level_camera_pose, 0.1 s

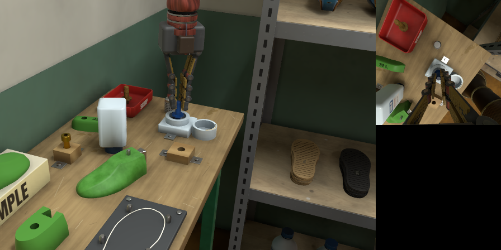R -1 389 843, 0 100 0, 96 0 27, 11. Camera 465, 3 47 88, 100 -6 0
R500597461500600500596500527011

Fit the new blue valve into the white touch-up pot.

R500599461500600500596500527000
